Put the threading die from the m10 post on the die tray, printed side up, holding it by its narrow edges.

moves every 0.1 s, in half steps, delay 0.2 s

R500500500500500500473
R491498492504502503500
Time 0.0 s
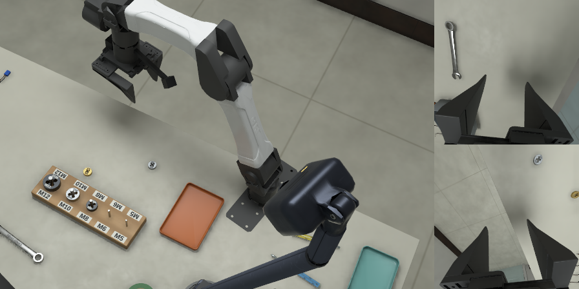C560 R480827475499600498440498420075 L395829357501600502442502419075

R477494478509502508500
R458490450512504510500
R437488416514502513500
R417490391
R402494382512502512500
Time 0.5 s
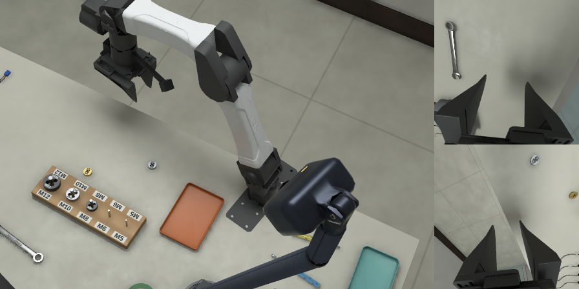C560 R477828469499600499441499419048 L395829357501600502442502419075

R403500378510504510500
R405500378511504508500
R407504379511504506500
R418514376512504502500
R424524377510504500500
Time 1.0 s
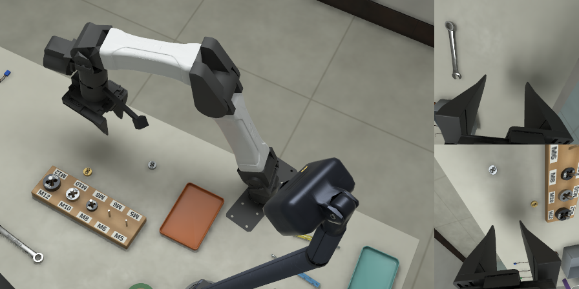C560 R461826445493600503447499415048 L395829357501600502442502419075

R421534383510502504500
R424544400509500506500
R435558420509500506500
R453564443509500506500
R467560468508502503500
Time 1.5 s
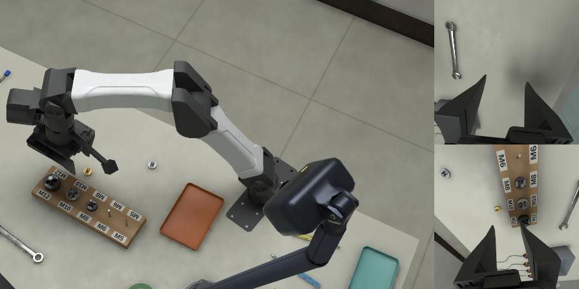C560 R448831423491599505451500413048 L395829357501600502442502419075

R476546486
R486538498506504501500
hold
hold
R496528499502502498500
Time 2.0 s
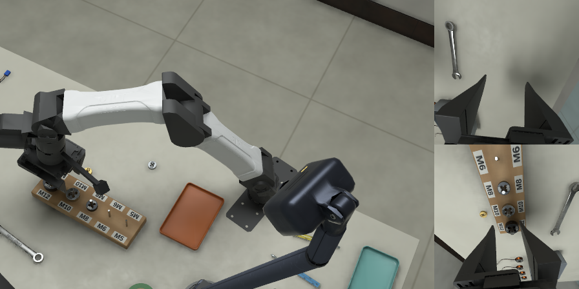C560 R445836418488599507452500412048 L395829357501600502442502419075

R492518488497502506500
R488514476490502512500
R487524471487502514500
R487532469485500514500
R486528473
R488520478491500515500
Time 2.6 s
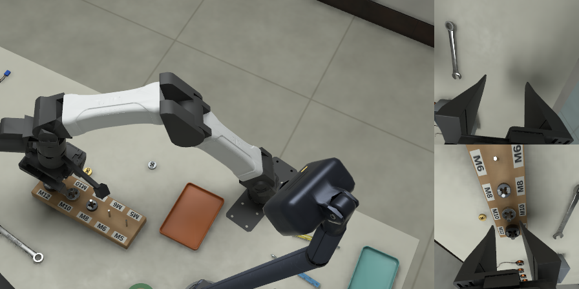C560 R445841418489599506451500413048 L395829357501600502442502419075

R487508482
R489496484494500513500
hold
hold
hold
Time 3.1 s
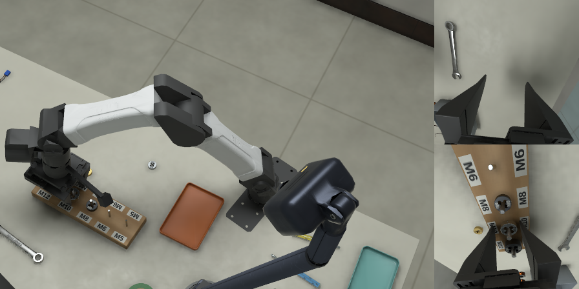C560 R446848416488599503452497413048 L395829357501600502442502419075

R490482486494502509460
R490482486494502509460
R492482486494502509460
R492482486496500510471
hold
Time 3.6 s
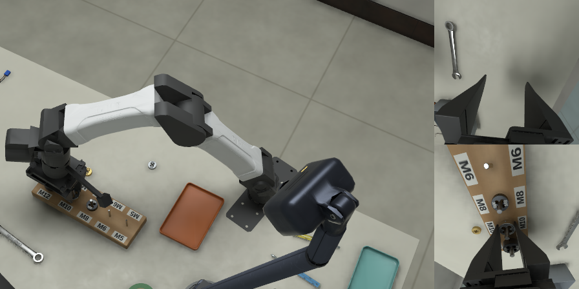C560 R445848416488599503452497413028 L395829357501600502442502419075

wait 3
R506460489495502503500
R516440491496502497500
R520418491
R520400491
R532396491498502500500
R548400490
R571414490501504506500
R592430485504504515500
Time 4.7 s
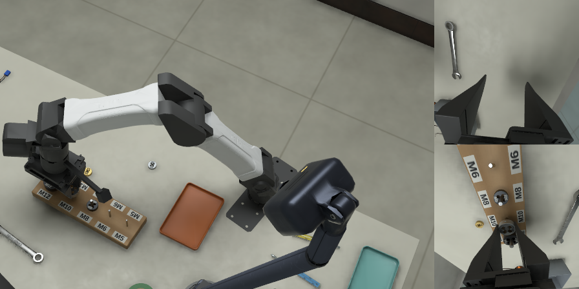C560 R446840416488599503451497413028 L395829357501600502442502419075

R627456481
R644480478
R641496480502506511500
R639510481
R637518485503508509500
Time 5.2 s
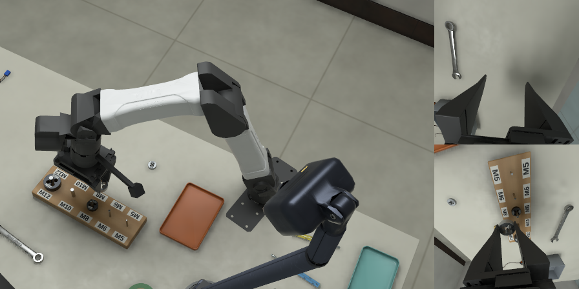C560 R468831414488599503452497412028 L395829357501600502442502419075

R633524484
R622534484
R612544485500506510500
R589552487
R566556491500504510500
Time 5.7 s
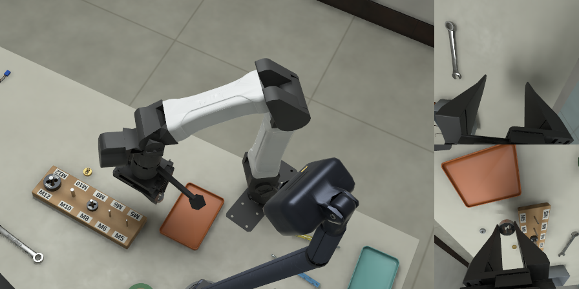C560 R497835410488599504452497412028 L395829357501600502442502419075

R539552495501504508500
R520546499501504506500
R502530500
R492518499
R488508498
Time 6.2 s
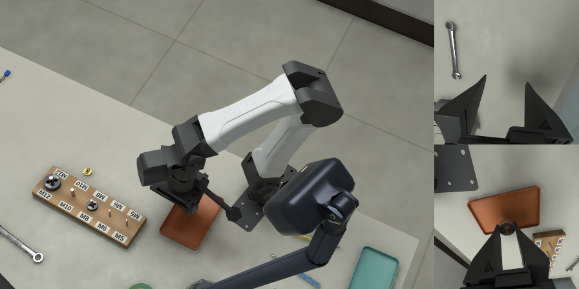C560 R511845409490599504452498412028 L395829357501600502442502419075

hold
R492506499501502506500
R496518497494498497500
R501532494488494490500
R503542494484494485500
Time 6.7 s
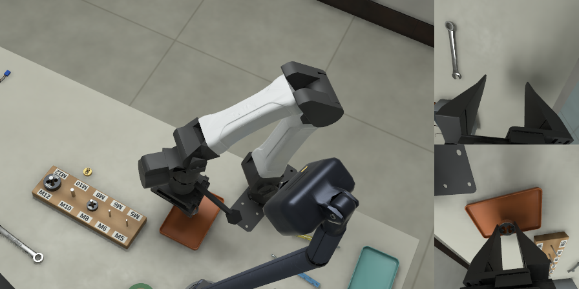C560 R511846409488599503451497413028 L395829357501600502442502419075

R505550495485494483500
R507542495486496485500
R505532495491496492500
hold
R501516494
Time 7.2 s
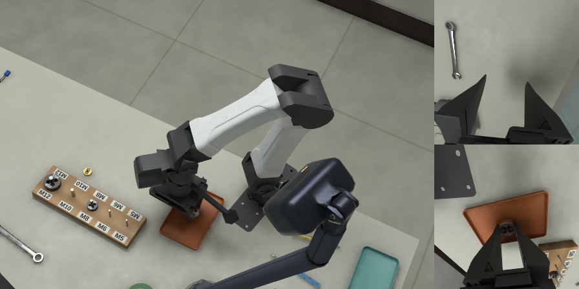C560 R511851409497600499451498413028 L395829357501600502442502419075

hold
hold
R502506498498500500526
R502498500500500500500
R504496503
hold
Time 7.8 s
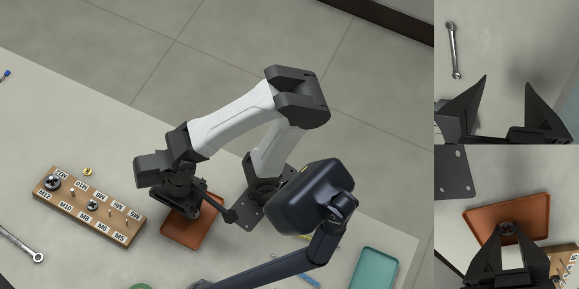C560 R511852409497600498451497413054 L395829357501600502442502419075

hold
R504492501
R513482504501500496500
R523464506501500492500
R531440509502500490500
R533412512502500490500
R534390516501498494500
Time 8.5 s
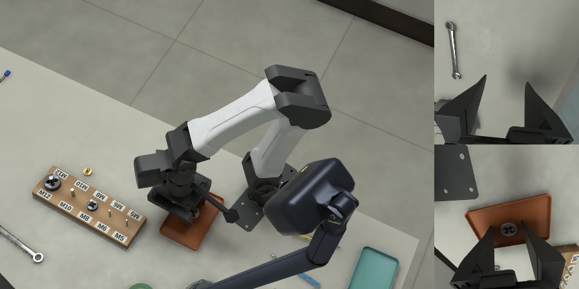C560 R514850410500600499451499413054 L395829357501600502442502419075

R537382519500498498500
R537398519498498500500
R534422516498498502500
R528452513
R521472508
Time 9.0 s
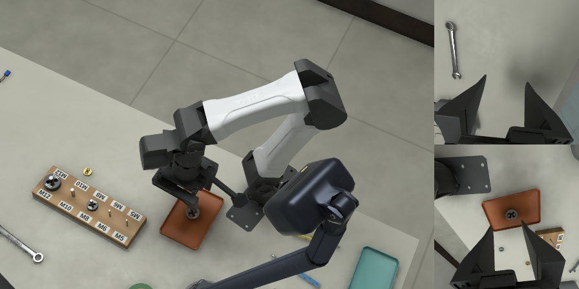C560 R516833412496600499451497413054 L395829357501600502442502419075

hold
hold
hold
hold
hold
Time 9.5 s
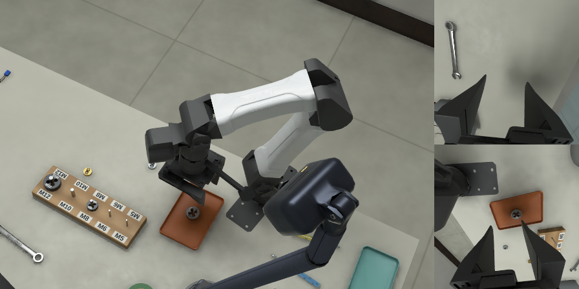C560 R519831413499600499451499413054 L395829357501600502442502419075

hold
hold
hold
hold
hold
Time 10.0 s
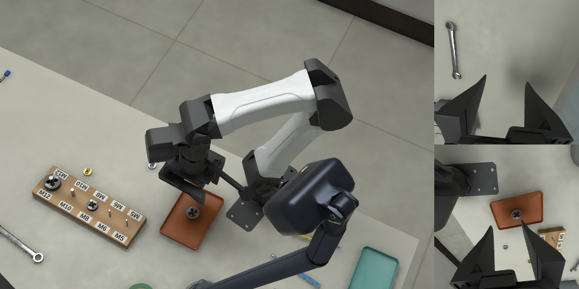C560 R519831413499600499451499413054 L395829357501600502442502419075

hold
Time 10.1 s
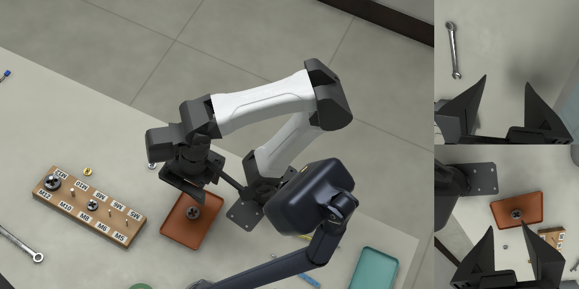C560 R519831413499600499451499413054 L395829357501600502442502419075

hold
hold
hold
hold
hold
hold
hold
hold
hold
hold
hold
R498486500
done
